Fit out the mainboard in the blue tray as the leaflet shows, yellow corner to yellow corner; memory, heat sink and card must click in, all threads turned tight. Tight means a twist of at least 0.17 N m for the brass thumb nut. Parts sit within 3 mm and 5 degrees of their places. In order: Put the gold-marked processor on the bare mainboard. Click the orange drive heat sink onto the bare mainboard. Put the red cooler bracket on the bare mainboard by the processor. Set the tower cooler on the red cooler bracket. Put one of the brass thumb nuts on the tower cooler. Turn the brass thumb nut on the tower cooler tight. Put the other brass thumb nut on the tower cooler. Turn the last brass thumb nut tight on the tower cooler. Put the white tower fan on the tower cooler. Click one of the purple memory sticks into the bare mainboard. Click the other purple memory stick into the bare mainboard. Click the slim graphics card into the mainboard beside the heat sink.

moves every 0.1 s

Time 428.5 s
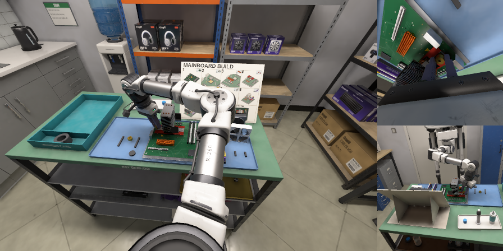C543 R459623382529596497432523570022e517560332 E489543

R501500500517557498500
R501500500517556498500e500499500
R501500500517556498500
R501501500517556498500
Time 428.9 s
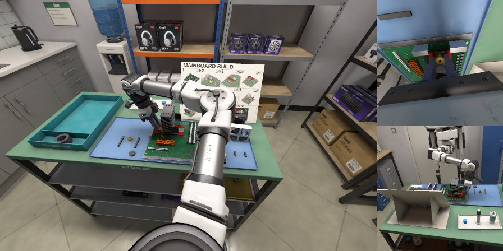C543 R460623382529596497509501600021e517559332 E489543

R500501501517556498500
R500500501518556498500
R500500501518556498500
R500500501518556498500
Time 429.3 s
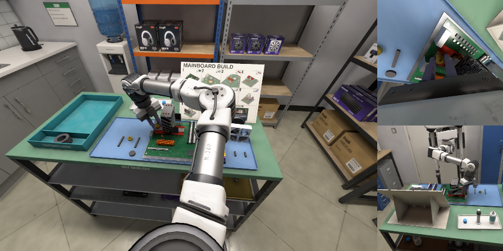C543 R459623382529596496572481567022e517556332 E489543

R501501501518556498500
R501501501518556497500
R501501501517557497500
R501501501517557497500
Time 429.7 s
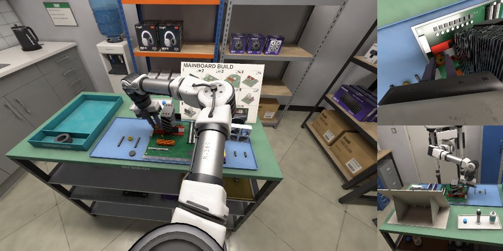C543 R459623382529596497592472474022e516554331 E489543

R501501501517556497500
R501501501517556498500
R502501501517556498500
R502501501517556498500
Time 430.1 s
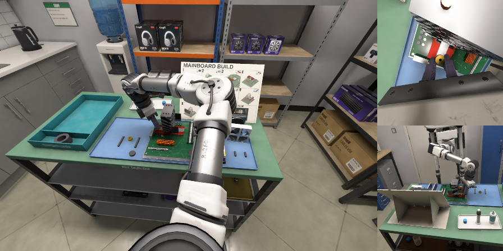C543 R459623382528596497540486409021e515550331 E489543

R501502501516553497510
R501501500510533498507
R501501500503512499500
hold
